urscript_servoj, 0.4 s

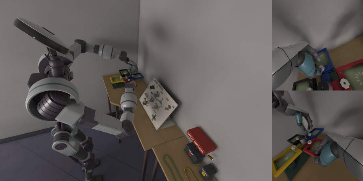R joints 55 8 -69 89 38 -41 69, 593 364 94, -25 70 -67, 94 33 0, 1, tips 24 41 153, 27 70 155, 9 56 78. L joints 88 73 -92 94 61 -46 41, 715 527 153, 0 1 -100, -99 -13 0, 28, tips 21 -34 153, 34 -82 155, 9 -82 154. Torso joints 556. Base. Camera 200 -827 1019, 30 72 -62, 93 -36 3
servoj([0.9530, 0.1386, -1.2078, 1.5536, 0.6612, -0.7159, 1.2080]) # right
rq_move(253) # right
set_thumb([0.024, 0.041, 0.153]) # right
set_index([0.027, 0.070, 0.155]) # right
set_middle([0.009, 0.056, 0.078]) # right
servoj([1.5309, 1.2724, -1.6080, 1.6434, 1.0594, -0.8035, 0.7237]) # left
rq_move(196) # left
set_thumb([0.021, -0.034, 0.153]) # left
set_index([0.034, -0.082, 0.155]) # left
set_middle([0.009, -0.082, 0.154]) # left
set_torso([0.556])
set_base([0.000, 0.000, 0.0000])

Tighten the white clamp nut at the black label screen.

servoj([0.9562, 0.1374, -1.2122, 1.5512, 0.6708, -0.7114, 1.1993]) # right
rq_move(255) # right
set_thumb([0.024, 0.071, 0.141]) # right
set_index([0.029, 0.043, 0.142]) # right
set_middle([0.009, 0.055, 0.079]) # right
servoj([1.5184, 1.2522, -1.5854, 1.5612, 1.0103, -0.8558, 0.8530]) # left
rq_move(184) # left
set_thumb([0.022, -0.031, 0.153]) # left
set_index([0.034, -0.085, 0.155]) # left
set_middle([0.009, -0.085, 0.154]) # left
set_base([0.000, 0.000, -0.0002])
